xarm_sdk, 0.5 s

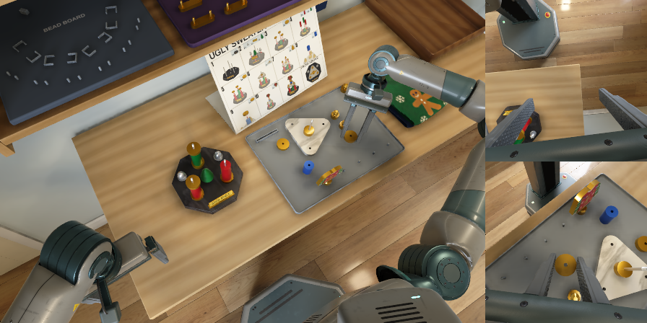R 478 -436 65, -26 37 -89, 81 58 0, 41. L 404 296 312, 0 0 -100, 0 100 0, 128. Base. Camera 204 151 1054, 36 -22 -91, -55 -84 -1
right.set_servo_cartesian([478.5, -435.6, 64.6, -179.7, -26.8, 125.3])
right.set_gripper_position(270)
left.set_servo_cartesian([404.2, 296.0, 312.5, 179.9, -0.1, -179.9])
left.set_gripper_position(850)
base.move(0.0, 0.0, 0.0)

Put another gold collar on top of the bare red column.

right.set_servo_cartesian([512.1, -313.2, 111.2, -179.8, -27.4, 117.4])
right.set_gripper_position(6)
left.set_servo_cartesian([405.1, 296.8, 311.9, 180.0, -0.1, -179.9])
base.move(0.0, -0.2, 0.0)
